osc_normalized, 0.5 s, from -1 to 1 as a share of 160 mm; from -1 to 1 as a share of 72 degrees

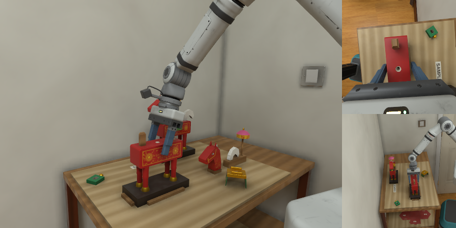R 509 310 966, -9 29 -95, 96 29 0, 66. Camera -80 515 1177, 91 -38 -17, -38 -92 2

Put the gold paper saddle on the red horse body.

[-0.014, -0.283, 0.310, 0.001, 0.002, -0.078, -0.11]
